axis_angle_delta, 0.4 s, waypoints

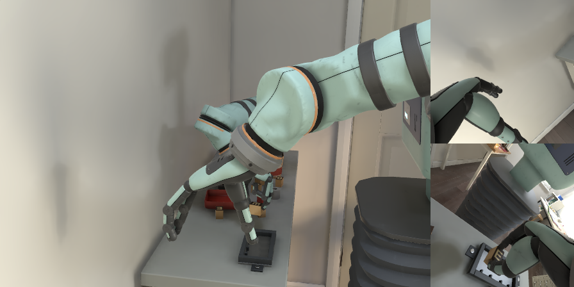R 391 6 82, 0 0 -100, -98 20 0, 12, tips 13 21 104, 13 54 105, 5 37 53. L 401 450 233, 0 0 -100, -100 0 0, 81, tips 13 10 103, 18 -89 104, 3 -90 105. Base. Camera 290 988 513, 19 -94 -28, -98 -20 0

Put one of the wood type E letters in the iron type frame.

right position: -2.1 2.7 -2.3; rotation: 0.02 0.00 1.00 11.8; gripper: 0.0; thumb: 0.1 1.6 -0.5; index: 0.2 -1.5 -0.5; middle: 0.0 0.0 0.0
left position: 0.0 0.0 0.0; rotation: 0.86 -0.44 -0.26 0.1
base: 0.0 0.0 0.0
